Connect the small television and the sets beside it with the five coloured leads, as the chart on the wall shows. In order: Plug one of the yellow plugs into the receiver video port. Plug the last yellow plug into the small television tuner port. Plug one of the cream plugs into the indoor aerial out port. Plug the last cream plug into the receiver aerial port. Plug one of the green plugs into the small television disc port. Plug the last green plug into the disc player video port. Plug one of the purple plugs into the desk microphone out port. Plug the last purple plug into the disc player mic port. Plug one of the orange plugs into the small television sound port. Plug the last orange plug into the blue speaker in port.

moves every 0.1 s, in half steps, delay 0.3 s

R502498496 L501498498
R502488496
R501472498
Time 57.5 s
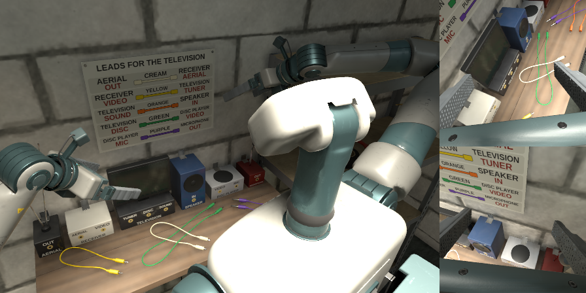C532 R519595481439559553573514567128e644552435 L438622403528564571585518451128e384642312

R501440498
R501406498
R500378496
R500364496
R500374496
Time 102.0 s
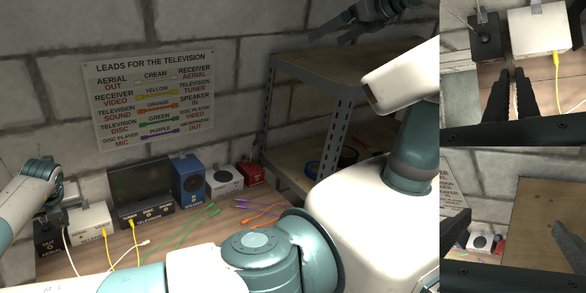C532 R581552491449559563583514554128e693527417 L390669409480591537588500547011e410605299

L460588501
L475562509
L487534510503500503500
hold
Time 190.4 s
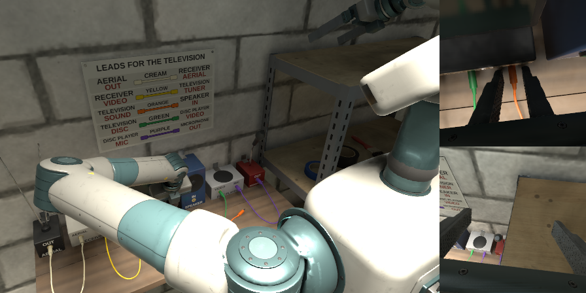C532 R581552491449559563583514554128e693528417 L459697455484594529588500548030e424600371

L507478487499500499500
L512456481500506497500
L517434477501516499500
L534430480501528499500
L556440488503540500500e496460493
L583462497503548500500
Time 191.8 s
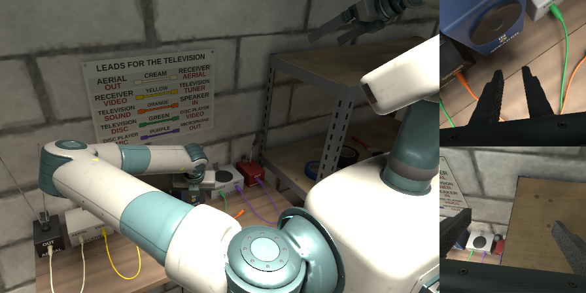C532 R581552491449559563583514554128e693527417 L487685454501593535600499498030e427593375

L625504509504556499500e552504561
L618510508504556499500
L606518505504554499500
L581528503504546499500
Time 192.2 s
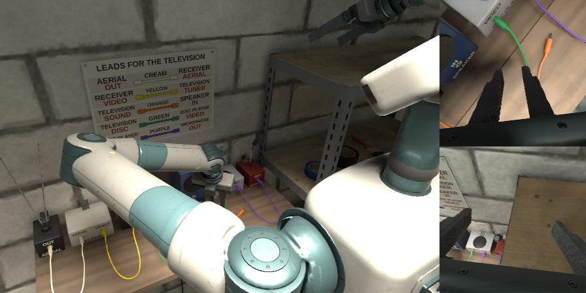C532 R581552491449559563583514554128e693528417 L506686456512593535595499469030e433593383

L551532499504536499500
L525528497501522499500
L510518496501512499500
L503506497
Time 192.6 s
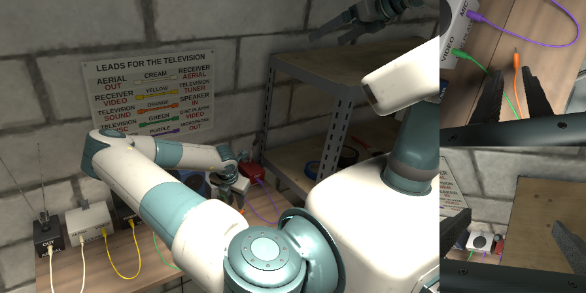C532 R581552491449559563583514554128e693528417 L521689457522592532583500445030e440595391

hold
hold
L499500499500500500493
L500506503
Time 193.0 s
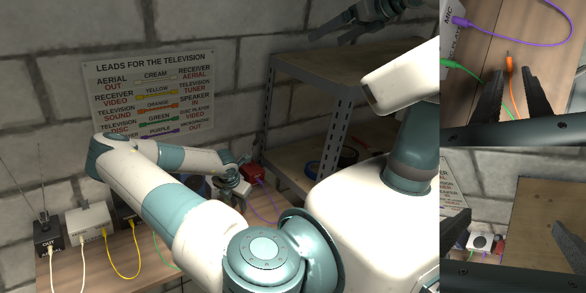C532 R581552491449559563583514554128e693528417 L523693457524592531579500438030e442598392

L502518507500502500500
L506534514500504500500
L509546520503506500500e519528515
L509550520
L507546518503504500500
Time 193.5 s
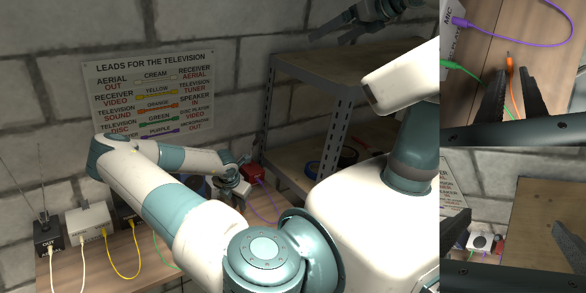C532 R581552491449559563583514554128e693528417 L524693458525592531579500438023e442599393

L506534514
L504524507
hold
hold
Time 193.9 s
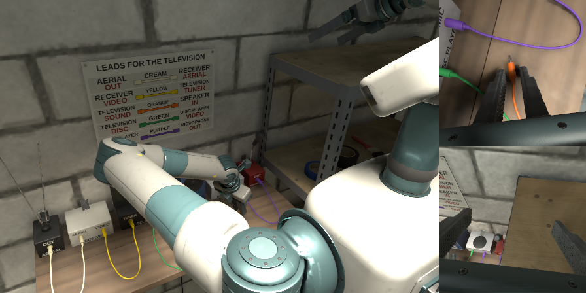C532 R581552491449559563583514554128e693528417 L525701461525592531577500436023e445603395

L501500499
hold
L500498497500500500477
hold
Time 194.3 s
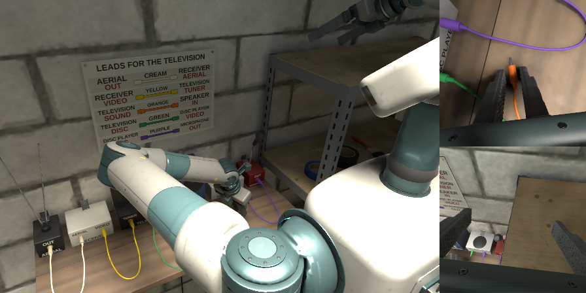C532 R581552491449559563583514554128e693528416 L525704462526592531577500436023e446605396

hold
hold
hold
hold
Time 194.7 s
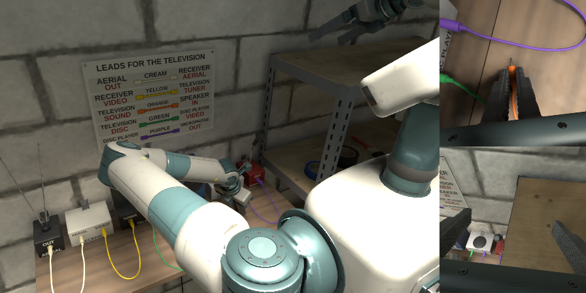C532 R581552491449559563583514554128e693528416 L526704463526592531577500436011e447606396

L500486497
L500472497
L500446497
L499422499500498500500
L489400497500492500500e487430493
Re497494503 L476384496500486500500e481418485
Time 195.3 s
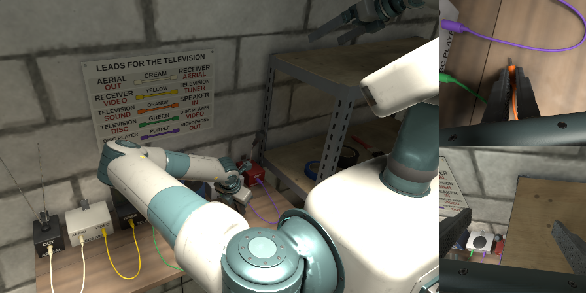C532 R581552491449559563583514554128e693528417 L526702462526592531577500436010e446605396

L460374498500476500500e476410476
L448372497500470500500
L441390495500462500500
L438418495500458500500
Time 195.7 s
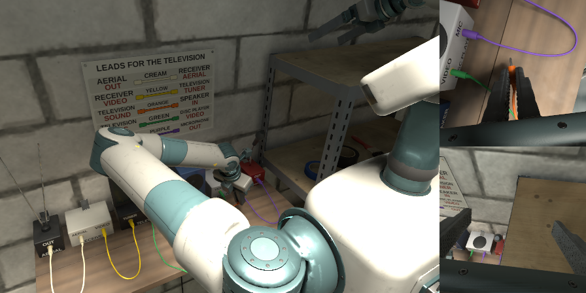C532 R581552491449559563583514554128e693528417 L524687463524592532579500439010e444596395

L438464495500454500500
L439504494500452500500
L439530494500448500500
L438544493500448500500
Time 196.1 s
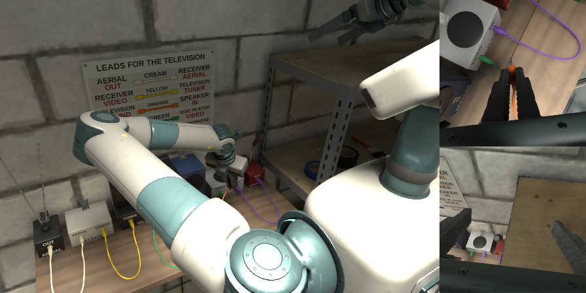C532 R581552491449559563583514554128e693528416 L515671462518592536590500456010e439584389

L438550490500446500500e493534496
L438552490500446500500
L438552490500446500500
L439552491501446501500
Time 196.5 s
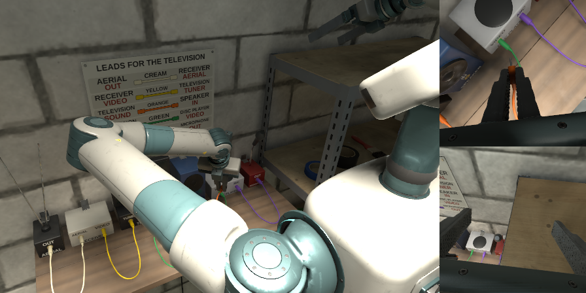C532 R581552491449559563583514554128e693528416 L506676462508592539598500481010e437586387

L439550491501446501500
L440552493503446503500
L443554498503446503500
L449558507503450503500e514552511
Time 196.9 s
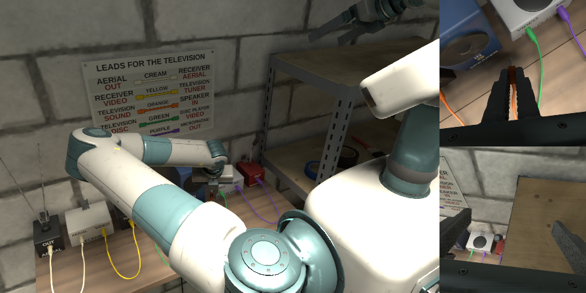C532 R581552491449559563583514554128e693528416 L496684461496592539600500510010e435592386

L462552513504458501500e520546517
L475542515504468501500e522536518
L485528510e513522512
Le506512506
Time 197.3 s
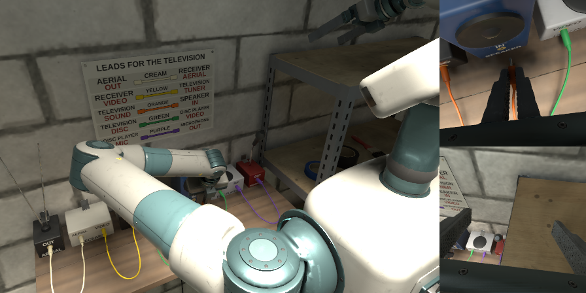C532 R581552491449559563583514554128e693528416 L488692461485591538593500537010e436599386

hold
L499498499500498500500
hold
hold
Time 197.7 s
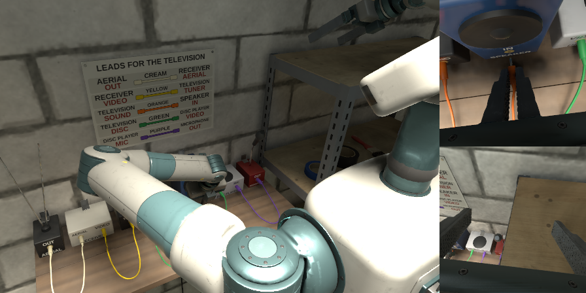C532 R581552491449559563583514554128e693528416 L486697463480591537588500547010e438604388

hold
L499498501
L494498506
L493500510
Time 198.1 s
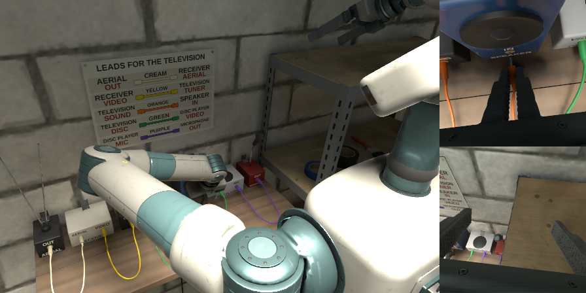C532 R581552491449559563583514554128e693528416 L485697463480591537588500547010e438604388

L492500511
L493498513
L492498511
L492496511
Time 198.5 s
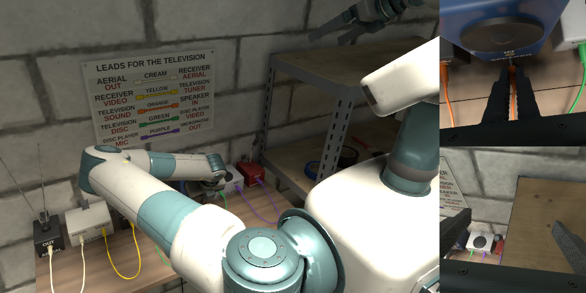C532 R581552491449559563583514554128e693528416 L485697464480591537588500547010e438604388

L490496513
L490498516
L489498517
L489498517
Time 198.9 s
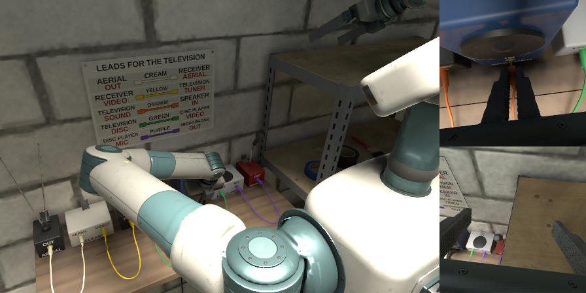C532 R581552491449559563583514554128e693528416 L484697466480591536588500547010e439604389

L488496519
hold
L492498511
L497498503
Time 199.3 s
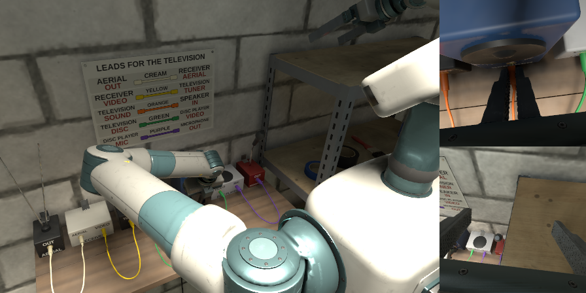C532 R581552490449559563583514554128e693528416 L483697467480591536588501547010e439604389

L500498497
L501498496504500501500
hold
L501498496
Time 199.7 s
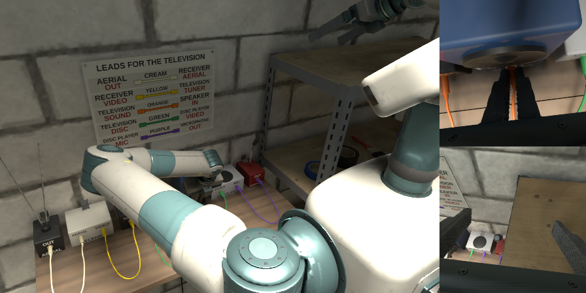C532 R581552491449559563583514554128e693528417 L483697468480591536588501547010e439604389

hold
hold
L501498496500500500519
hold
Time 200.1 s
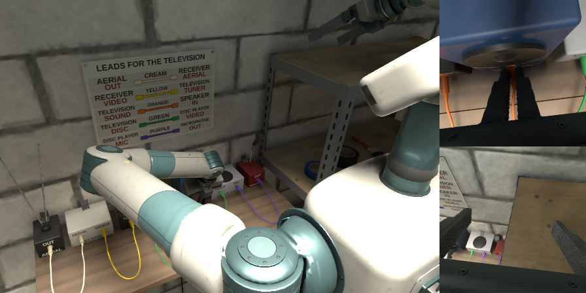C532 R581552491449559563583514554128e693528416 L483697468479591537588501548010e439604389

hold
hold
L499496496
L500486494
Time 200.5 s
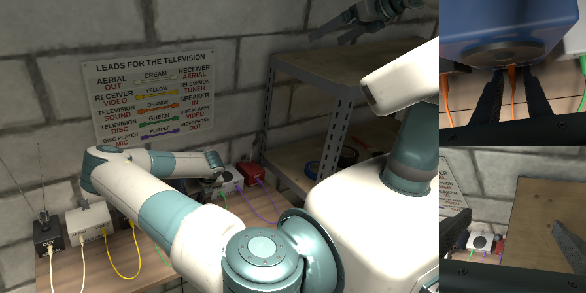C532 R581552491449559563583514554128e693528416 L483697468479591537588501548029e439604389

L501472490
L505448486e493466496
L511426477e491450494
Re497498506 L518406464e487436490
Re497500503 L523394453e486430486
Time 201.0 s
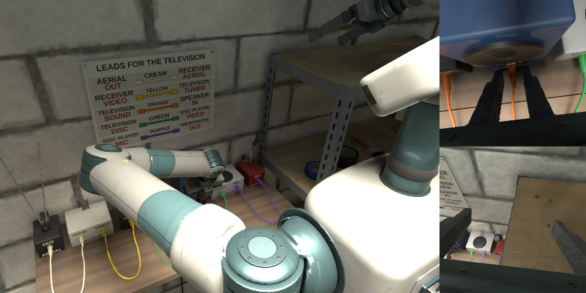C532 R581552491449559563583514554128e693528416 L483695467479591537588501548029e439603389

L530388437e487428485
L536382429e488422483
L540380421e491420483
L540380419e494420483
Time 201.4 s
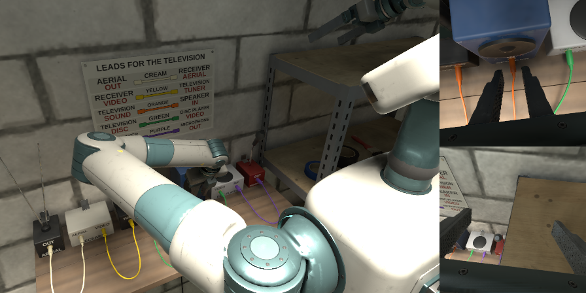C532 R581552491449559563583514554128e693527417 L486682462480590537588500547029e437595387

L540380419e495420482
L537388422e500424483
L531406436e500436486
L523432450e501452490
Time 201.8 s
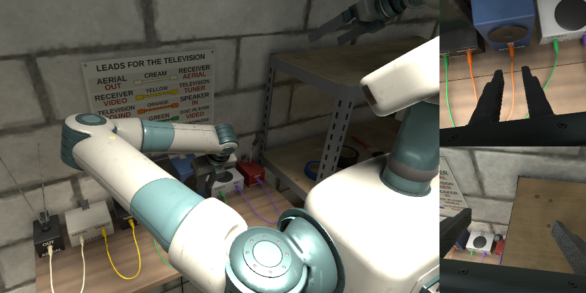C532 R581552491449559563583514554128e693527416 L492663451480590538588500547029e435583385

L514458469e504470496
hold
hold
hold
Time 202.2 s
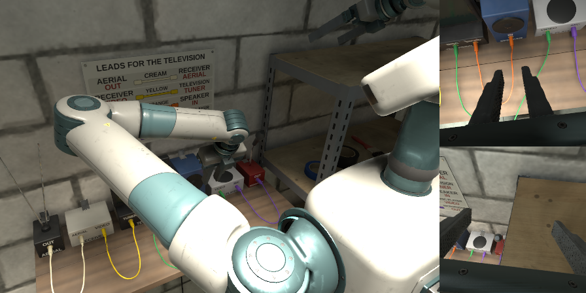C532 R581552491449559563583514554128e693527416 L497650442480590538588500547029e435572382

hold
hold
hold
hold
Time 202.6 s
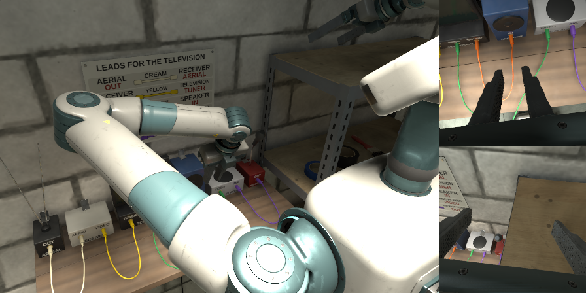C532 R581552491449559563583514554128e693527416 L497648441479591537588501548029e435570382

hold
hold
hold
hold
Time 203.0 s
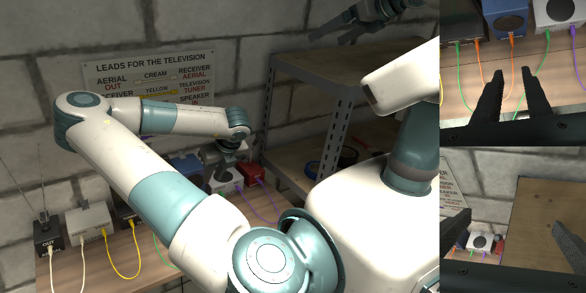C532 R581552491449559563583514554128e693527416 L497648441479591537588501548029e435570382

hold
hold
hold
hold
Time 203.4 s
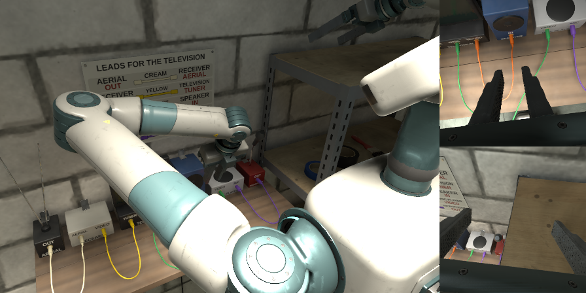C532 R581552491449559563583514554128e693527416 L497648441479591537588501548029e435570382

done
